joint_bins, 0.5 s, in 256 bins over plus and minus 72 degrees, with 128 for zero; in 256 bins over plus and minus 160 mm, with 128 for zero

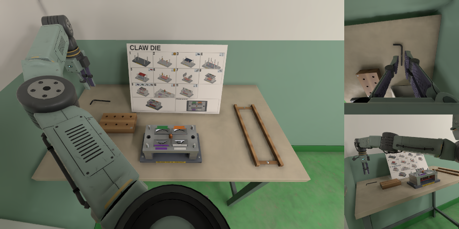R joints -53 103 99 37 75 95 -67, 801 393 106, 0 0 -100, 99 -11 0, 15. Torso joints 619. Base. Head 0 49. Camera 234 0 545, 66 0 -76, 0 -100 0

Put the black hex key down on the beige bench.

done
